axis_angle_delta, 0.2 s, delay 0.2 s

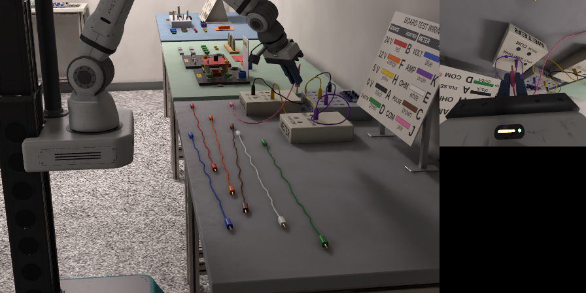R 644 -62 188, 49 22 -84, -53 85 -8, 11. Base. Camera 218 -1826 590, 11 94 -32, 99 -12 -1

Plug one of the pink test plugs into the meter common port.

position: 1.4 2.1 -6.5; rotation: 0.75 -0.48 -0.46 10.2; gripper: 0.0
base: 0.0 0.0 0.0
